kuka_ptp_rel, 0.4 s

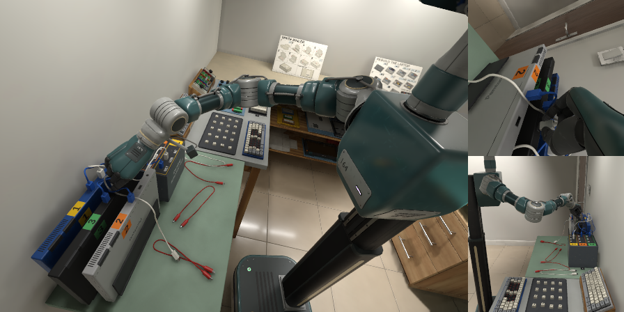R joints 64 39 -69 93 60 -46 -28, 651 -50 229, 50 -9 -86, 31 95 8, 0, tips 10 46 121, 15 67 127, 7 45 63, -10 43 56, -22 42 51. Torso joints 792. Base. Camera 440 328 716, -14 -72 -68, -99 4 16

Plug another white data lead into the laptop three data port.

PTP_REL {A1 0.24, A2 -0.25, A3 0.04, A4 -0.70, A5 0.77, A6 -0.15, A7 -0.87}
SET_thumb({thumb_x -0.6, thumb_y -1.0, thumb_z 1.8})
